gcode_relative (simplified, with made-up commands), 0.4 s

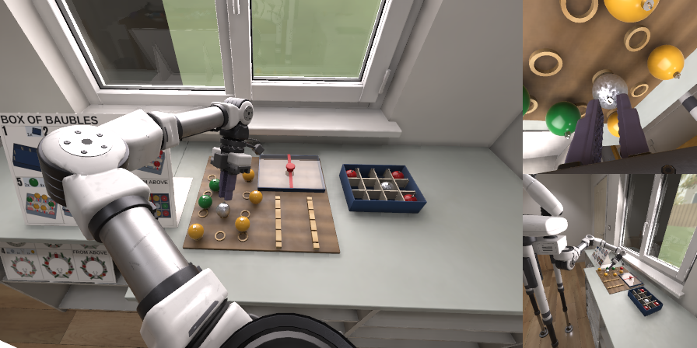R 616 230 67, -57 1 -82, -41 -87 26, 15. Base. Head 16 45. Camera 248 22 559, 68 19 -71, 28 -96 0

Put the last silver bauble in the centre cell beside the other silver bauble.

G91 G1 X-8.2 Y0.6 Z-10.4 A-1.2 B-1.0 C0.1 S14.8
